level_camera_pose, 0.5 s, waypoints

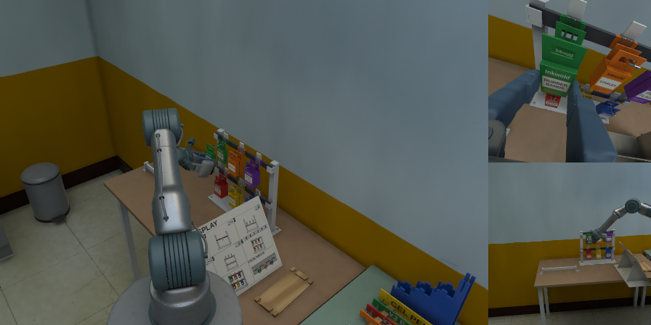R -129 954 1462, 66 50 55, 65 -1 -76, 49. Base. Camera 1240, 0 55 84, 100 -1 0
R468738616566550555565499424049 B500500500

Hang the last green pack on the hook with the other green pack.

R469738617567550555564499424045
